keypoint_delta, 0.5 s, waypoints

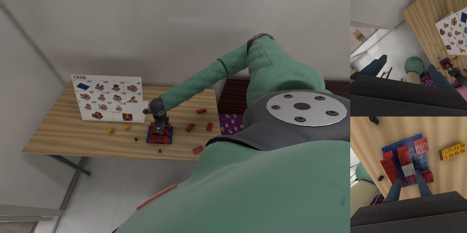R -74 749 437, 1 100 0, 13 0 99, 41. L -673 237 243, 0 100 0, 78 0 63, 110. Head -39 54. Camera 1551, 1 82 58, 100 -1 0

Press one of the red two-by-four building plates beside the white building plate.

R636511441467500514531501484 L501499500500501500500501500 E500500
